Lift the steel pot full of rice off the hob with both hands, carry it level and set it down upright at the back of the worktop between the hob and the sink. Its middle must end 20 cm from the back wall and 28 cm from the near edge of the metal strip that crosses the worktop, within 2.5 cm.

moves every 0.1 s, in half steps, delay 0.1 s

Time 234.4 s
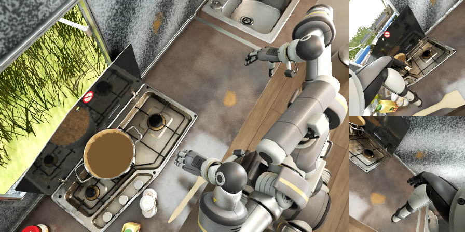C568 R576685369500600500418500557081t513490603i518589604m503590605r489590602l476588586e636672417 L513685282500600500582500443081t513510603i518411604m503410605r489410602l476412586e522692207

hold
R495502498496502501500t500503501i500497501m500496500r500496500l500497501 L494502500
R485506493492508503500t500507501i500493501m500493500r500493500l500495503 L485506499501500502500
R468514486485516505500t500510501i500490501m500490500r500490500l500493504 L467510496501502502500
R450520477478522510500t500511500i500490500m500489500r500490500l500494503 L448516497499504504500
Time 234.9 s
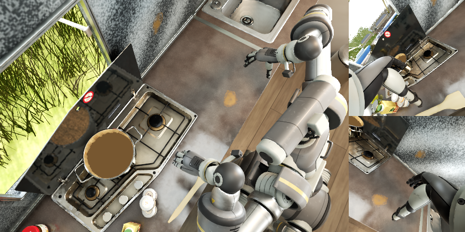C568 R572686367498600493421502562073t513497605i518581606m503583605r490583602l476583588e633672417 L509686281499600500582501443081t513510603i518411604m503410605r489410602l476412586e522693206

R433526470470530512500t500511500i500490500m500489500r500490500l501494503 L432522498500504506500
R423532465464536512500t500511500i500490500m500489500r500489500l501493502 L421524497500506506500
R417534461462540513500t500503500i500499500m500499500r500494500l500493502e442500490 L416526495501506508500
R414534460461540515500t501514499i500494500m500497500r500494500l500492501 L412526496501506508500
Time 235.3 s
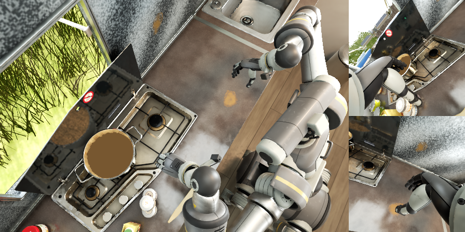C568 R558692360486595473437512576050t513508605i518571606m503571605r490571602l477574592e624672416 L494691281495600500580504440081t513510603i518411604m503410605r489410602l476412586e523696205

R416532459459542516500t500501500i500499500r500499500l499502499 L412526496501506508500
R414534460458542514500t500502500i500496500m500495500r500498500l499502499 L411526499500506506500
R414536460460542514500t500509499i500495500l499501498 L410526497500504506500
R416534457460542514500t501524495i500488498m500494499e435516478 L411528499500504506500
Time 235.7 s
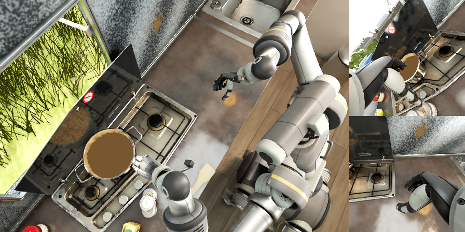C568 R538699349465581453461532586043t513512605i518568606m503568605r490568602l477569593e609674412 L474697280490600501577508436081t513510603i518411604m503410605r489410602l476412586e522700205

R416534457460544512500t500502500i500498500m500498500l500503498e437516475 L413526498500506506500
R416534457460544512500t499490501i500504500m500501500l500501499 L411524499500506506500
R413534456460544514500t499485502m500502500 L411526499500506506500
R412534454460544514500i500503500m500501500 L411526499500506506500
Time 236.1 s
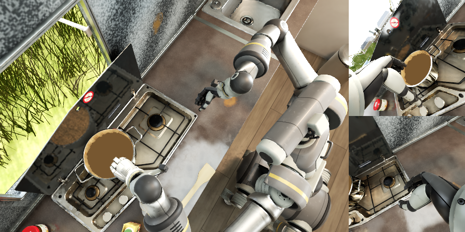C568 R515707338438559447488559580038t512515604i518566605m503566605r490568602l477569591e590680404 L452703279485599501573511432081t513510603i518411604m503410605r489410602l476412586e518701210

R414534453460544512500 L411526499500506506500
R414534453462544511500 L411524499500506506500
R414534453462544511500 L411524501499506504500
R415536451464544512500 L411524501498506505500
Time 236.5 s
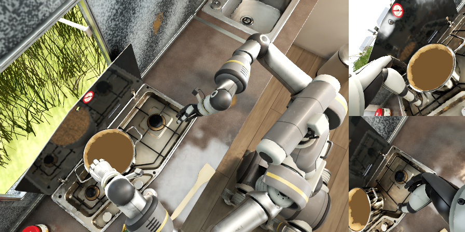C568 R498713329420540455504578563041t512512604i518567605m503567605r490568602l477569591e579686396 L434708279482598502569514429081t513510603i518411604m503410605r489410602l476412586e513701216

R419534454466544512500e443532433 L415524499498506505500
R424532456468540511500e451522432 L421522497499504504500
R435528459472534510500e463506436 L432516498499504504500
R446524466475530508500e470506443 L442514499499504503500
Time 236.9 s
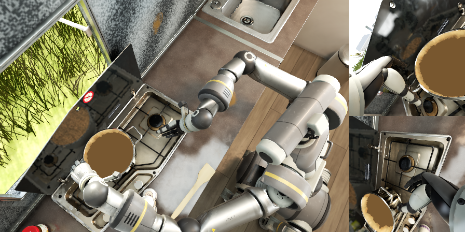C568 R480720319406524475513592538041t512512604i518567605m503567605r490568602l477569591e566693382 L415713279479598501566515426081t513510603i518411604m503410605r489410602l476412586e506700229

R461514478483522506500 L460510499
R474512486491514503500 L474508498
R487506492494508502500 L487502498499500503500
L496500499
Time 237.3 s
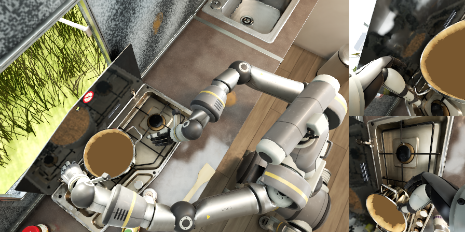C568 R472723315403518487515596525041t512512604i518567605m503567605r490568602l477569591e561695371 L407716279479598501565515425081t513510603i518411604m503410605r489410602l476412586e502699241

R500500500 L500500500500500500500
hold
hold
R491504503 L499510503
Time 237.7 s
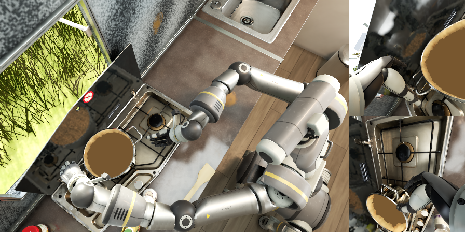C568 R471723315403518487515596524041t512512604i518567605m503567605r490568602l477569591e560696371 L407716279478598501564515425081t513510603i518411604m503410605r489410602l476412586e502698242

R478514510 L496524508
R462522517 L492542509
R448524522t500501500l500499500 L489556510
R446518523t500504500i500496500m500496500r500496500l500495500 L490556508
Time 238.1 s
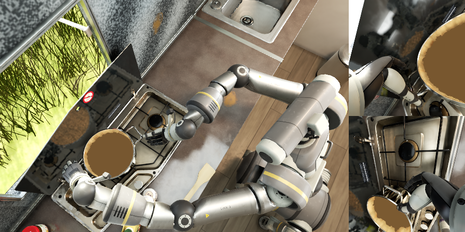C568 R463727318403518487515596524041t512513604i518567605m503567605r490568602l477569591e559699368 L406724280479598501564515425081t513510603i518411604m503410605r489410602l476412586e501703243

R452512521t500505500i500495500m500495500r500495500l500494500 L491548505500502500500
R465504516t500505500i500495500m500495500r500495500l500494500 L492534503t500497501i500503501m500504500r500504500l500503501
R480502509t500504500i500495500m500495500r500495500l500494500 L496522501t500496501i500505501m500505500r500505500l500503502
R489502506t500504500i500495500m500495500r500495500l500494500 L497512499t500499500m500505500r500505500
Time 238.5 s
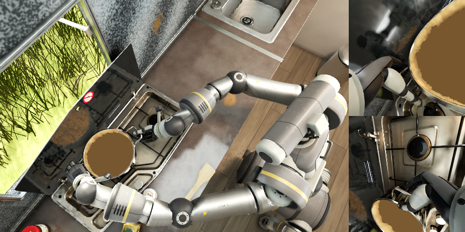C568 R456729321403518487515596524031t512517604i518561605m503561605r490562602l477562591e558701364 L404732281479598501564515424081t513510603i518413605m503413605r490412602l477414587e501706244

R494502502t500504500i500495500m500495500r500495500l500495500 L498508501t500501500i500505500m500505500r500505500
R496500501t500504500i500495500m500495500r500495500l500495500 Li500505500m500505500r500505500l500502501
Rt500504500i500495500m500495500r500495500l500495500 Li500505500m500505500r500505500l500504502
Rt500504500i500495500m500495500r500495500l500495500 L499500498i500505500m500505500r500505500
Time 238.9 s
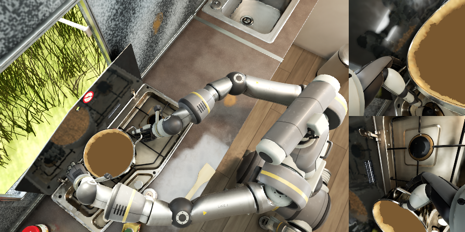C568 R454729322403518487515596524021t513522605i518555605m503555605r490556602l477555591e557702363 L404733281479598501564515424080t512512603i518420605m503419605r490419602l477416588e501707244

Rt500504500i500495500m500495500r500495500l500495500 Li500499500m500505500r500505500
Rt500505500i500495500m500495500r500495500l500495500 Li500499500m500505500r500505500l500503501
Rt500505500i500494500m500495500r500494500l500495500 L500500500m500505500r500505500l500503501
Rt500505500i500494500m500495500r500494500l500495500 Lm500505500r500505500
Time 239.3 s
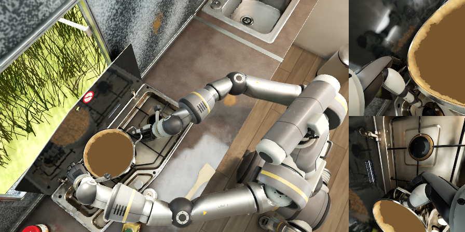C568 R454729322403518487515596524009t513527605i518549606m503549605r490550602l477549592e557702363 L404733281479598501564515424077t512512603i518420605m504425605r490425602l477420590e501707244

Rt500505500i500494500m500495500r500494500l500495500 Lm500505500r500505500l500503501
Rt500505500i500495500m500495500r500495500 Lm500505500r500501500l500506502
Rt500505500i500498499 Lm500505500r500499500l500509501
Rt500502500i500496499m500500499r500498500 Lm500505500r500499500
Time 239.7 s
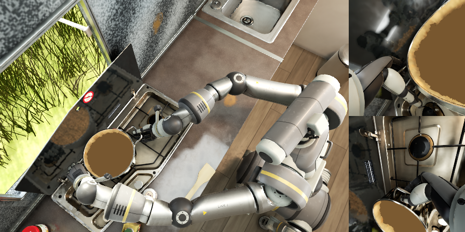C568 R454729322403518487515596524000t513533605i518545606m503543605r490543603l476544592e557702363 L404733281479598501564515424074t512512603i518420605m504431605r490428602l477426592e501707244

Rt501511495i499491497m500498498r500496500l501496500 Lt500485504i500505501m500502500r500501500l500502500
R500500500t503524487i498483493m500494496 Lt501467504i500514501m500506499r500503500
Rt505533477i497476487m501490495l501498499 Lt502452499i499522499m500510497r500505500
Rt505527483i497478489m501493496l501498499 Lt502451497i499525498m500514496r500507500
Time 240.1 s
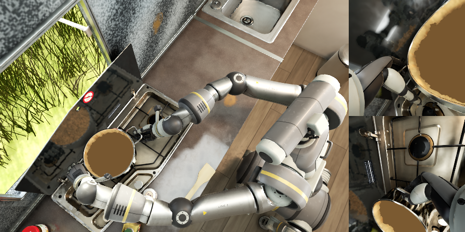C568 R454729322403518487515596524000t513539602i518544606m503540604r489539603l476542592e557702363 L404733281479598501564515424066t512505605i518422605m504431605r489427602l477430592e501707244

Rt505525485i497478489m501494497l501497499 Lt502457496m500515496r501509499
Rt505523486l501497499 Lt502460496i499524499
Rt505525484i497477488
R500496500t506528481i497474486m502495497l502497499 L499498498
R500492500 L499494498
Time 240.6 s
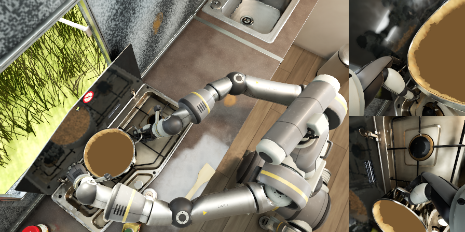C568 R454729322403518487515596524000t512541601i518544606m503538603r490538603l476542592e557702363 L404733281479598501563515424058t513498605i518424605m504432604r489428602l477429592e501707244

R501482497t506529481m502494497 L499484498
R503470497i497474485 L501472497
R508464497t506528481l501496498 L506460498
R511460496 L509458497t500462496r501509500e506476494
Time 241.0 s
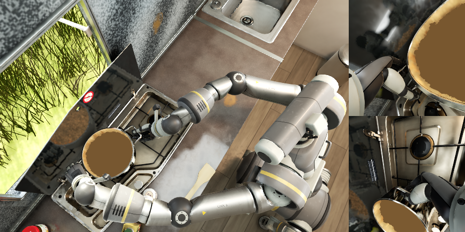C568 R454724321403518487515596524000t512541601i518543606m503537603r490538603l476542592e557699362 L404729281479598501563515424058t513498605i518424605m504432604r489428602l477429592e501705245

R511466496t507528481 L509462497
R509476497i497475486 L507470496
R506486500 L506482498
hold
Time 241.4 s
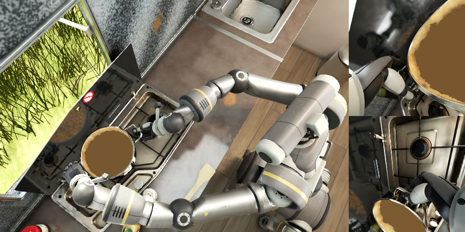C568 R456719321403518487515596524000t512541601i518543606m503537603r490538603l476542592e558696362 L405723280479598501563515424058t513498605i518424605m504432604r489429602l477429592e501701243

Ri497474485
R504496499
Rt507527482
R508496504 L506494504
R515498512 L511494513
R524498528 L522494526
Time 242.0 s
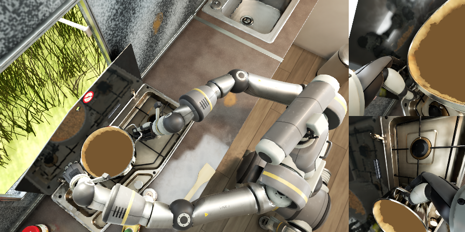C568 R456719321403518487515596524000t512541601i518543606m503537603r490538603l476542592e558696363 L406723280479598501563515424058t513498605i518424605m504432604r489429602l477429592e502701243

R536496543 L535494541t499463497m500514498
R547492556 L546492554
R557492567l502496498 L556490565
R561490574e549492587 L561488572
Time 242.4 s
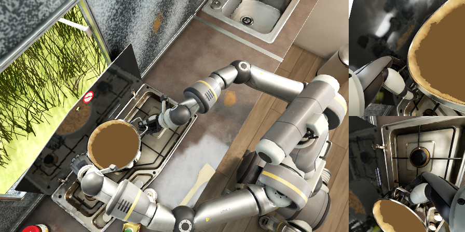C568 R464719332402518487515596524000t512541601i518543606m503537603r490538603l476542592e565696380 L414723291479598501563515424058t512499605i518424605m504432605r489429602l477429592e503704236

R564490577e554492585 L564488577
R568488580e562496582 L565486579e500490500
R568488580e567500579 L567486579e499488509
R566488581e569500572 L565484579e495490516
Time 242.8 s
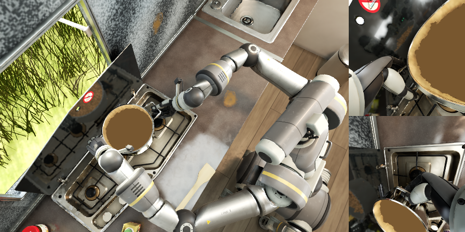C568 R476718347402518487515596524000t512541601i518543606m503537603r490538603l476542592e574695394 L426722306479598501563515424058t512499605i518424605m504432605r489429602l477429592e504703235

R568490580t507527483i497474485e574502568 L565486579e493492523
R566490581e578504562 L566488581e493492530
R566490581e583506556 L566488581e491490537
R569492578e585508551 L565488579501498502500e491490541
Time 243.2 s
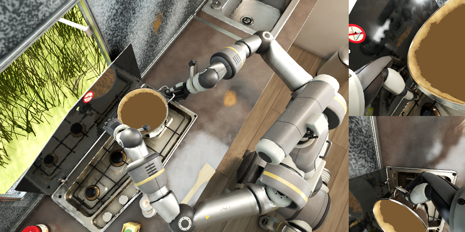C568 R492716368402518487515596524000t512541602i518543606m503537603r490538603l476542592e595696412 L442720327479598501564515424058t512499605i518424605m504432605r489429602l477429592e502701242

R568496580e588510546 L565492579e493490547
R566500581i497473485e589512539 L565496579e492490551
R568500580t508527483e589512533 L565498579e494490557
R567500579e592512528 L565498579e495492561
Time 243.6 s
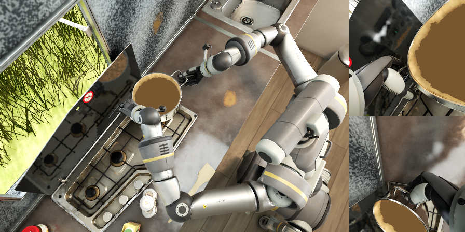C568 R504716383402518487515596524000t512541602i518544606m503537603r490538603l476542592e609698420 L454720342478598501564515424058t512499605i518424605m504432605r489429602l477429592e500699250

R565500579i497472484e591514520 L565500579e499492564
R565502579m501494497e589516514 L565502579e502492567
R567502579e588514510 L565500579e506492572
R567504579m501494496e586514504 L565500579e509492575
